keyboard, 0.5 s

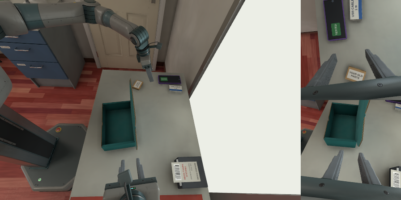R -28 520 78, -11 78 61, 99 3 13, 40. L 52 609 599, 29 96 2, 7 0 -100, 78. Base. Camera 713, 7 83 56, 100 -8 0

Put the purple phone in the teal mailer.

L> d93 f32 w41 e1 z6
